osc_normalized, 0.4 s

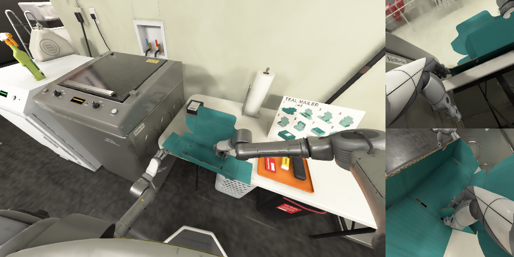R 594 -89 768, 9 -24 -97, 23 95 -21, 0, tips 17 42 134, 23 57 131, 3 52 126, -12 113 131. L 534 269 712, 78 -33 -53, -56 2 -83, 104, tips 9 10 133, 25 -111 135, 6 -108 136, -11 -113 132. Base. Head 11 46. Camera 131 16 1467, 68 13 -72, 19 -98 0

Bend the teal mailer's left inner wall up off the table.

[0.000, 0.000, -0.006, -0.015, -0.007, -0.001, 1.00, 0.000, 0.000, 0.000, 0.000, 0.000, 0.000, 0.000, 0.000, 0.000, 0.018, -0.006, 0.008, -0.023, -0.041, 0.342, 0.073, 0.140, -0.158, -1.00, 0.000, 0.000, 0.000, 0.000, 0.000, 0.000, 0.001, -0.023, -0.006, 0.000, 0.000, 0.000, 0.000, 0.000, 0.000, 0.000, 0.000]
